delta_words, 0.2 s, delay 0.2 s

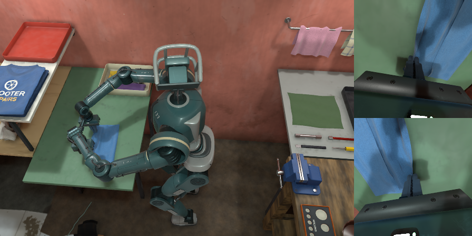R -508 1461 1047, 11 99 0, -99 11 0, 2. L -512 1461 882, 11 99 0, 99 -11 0, 2. Base. Camera 2274, -1 79 61, 100 1 0

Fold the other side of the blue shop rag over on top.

R right 19 up 26 tipleft 4 close 1 L right 18 up 27 near 1 tipnear 1 tipleft 4 close 2 B500500500
